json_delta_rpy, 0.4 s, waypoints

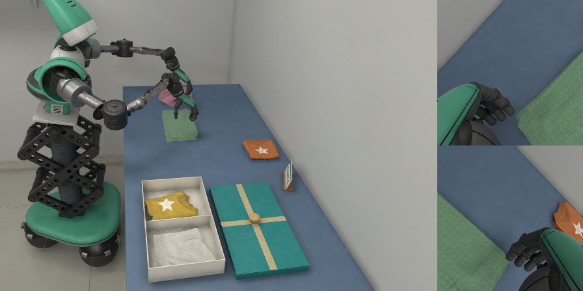R 574 -169 118, -16 -2 -99, 97 16 -17, 58, tips 15 10 125, 21 83 125, 4 83 125, -13 84 121, -27 86 109. L 588 115 116, -18 2 -98, -97 16 18, 58, tips 15 -10 124, 21 -83 126, 4 -83 125, -13 -84 122, -27 -86 109. Base. Camera 356 -1834 990, 20 83 -52, 98 -19 7

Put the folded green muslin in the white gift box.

{"right": {"position": {"x": -71.1, "y": 6.8, "z": 52.4}, "rotation": {"roll": 0.7, "pitch": -5.1, "yaw": 10.4}, "grip": 0.60, "thumb": {"thumb_x": 0.1, "thumb_y": 0.0, "thumb_z": 0.0}, "index": {"index_x": -0.1, "index_y": -0.1, "index_z": -0.1}, "middle": {"middle_x": 0.1, "middle_y": -0.2, "middle_z": 0.0}, "ring": {"ring_x": 0.0, "ring_y": 0.2, "ring_z": 0.0}, "little": {"little_x": -0.8, "little_y": 0.1, "little_z": -0.1}}, "left": {"position": {"x": -50.0, "y": -5.4, "z": 50.3}, "rotation": {"roll": -0.4, "pitch": -5.4, "yaw": -10.0}, "thumb": {"thumb_x": 0.1, "thumb_y": 0.3, "thumb_z": -0.1}, "index": {"index_x": 0.0, "index_y": -0.5, "index_z": 0.0}, "middle": {"middle_x": 0.0, "middle_y": -0.2, "middle_z": 0.0}, "ring": {"ring_x": 0.0, "ring_y": -0.2, "ring_z": 0.0}, "little": {"little_x": 0.1, "little_y": 0.0, "little_z": 0.0}}, "base": {"forward": 0.1, "left": -0.1, "turn_left": 0.0}}
